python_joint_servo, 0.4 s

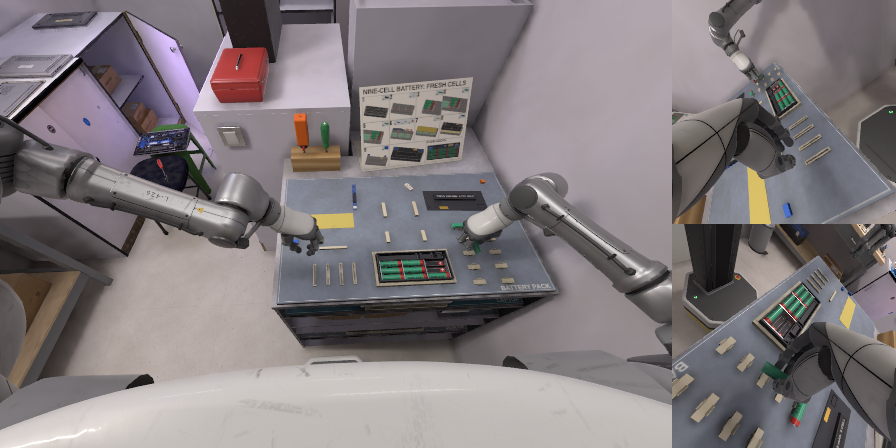R joints 9 59 -21 106 77 -78 -73, 478 -436 81, 11 -25 -96, -11 96 -26, 13, tips 16 37 134, 25 66 135, 6 65 135, -11 45 61. L joints 73 54 -109 127 50 -22 12, 444 67 147, 0 0 -100, 2 100 0, 12, tips 16 -36 134, 25 -65 135, 6 -65 135, -11 -44 71. Torso joints 914. Base. Camera 126 -5 750, 55 -2 -84, -4 -100 0
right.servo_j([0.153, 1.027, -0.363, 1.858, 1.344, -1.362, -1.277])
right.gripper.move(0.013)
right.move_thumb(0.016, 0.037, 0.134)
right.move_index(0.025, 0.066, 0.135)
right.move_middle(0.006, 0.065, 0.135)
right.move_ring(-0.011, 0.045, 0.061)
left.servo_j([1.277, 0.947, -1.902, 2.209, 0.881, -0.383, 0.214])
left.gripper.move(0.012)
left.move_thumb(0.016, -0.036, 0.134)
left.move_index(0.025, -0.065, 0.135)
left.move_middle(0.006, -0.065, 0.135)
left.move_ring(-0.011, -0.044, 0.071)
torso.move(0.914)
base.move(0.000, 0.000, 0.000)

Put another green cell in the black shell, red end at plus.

right.servo_j([-0.047, 0.838, -0.280, 2.102, 0.804, -1.291, -0.379])
right.gripper.move(0.000)
right.move_thumb(0.015, 0.049, 0.130)
right.move_index(0.025, 0.060, 0.133)
right.move_middle(0.006, 0.060, 0.132)
right.move_ring(-0.012, 0.047, 0.060)
left.servo_j([1.278, 0.946, -1.903, 2.207, 0.882, -0.383, 0.213])
left.move_thumb(0.016, -0.037, 0.133)
left.move_index(0.025, -0.064, 0.135)
left.move_ring(-0.011, -0.044, 0.070)
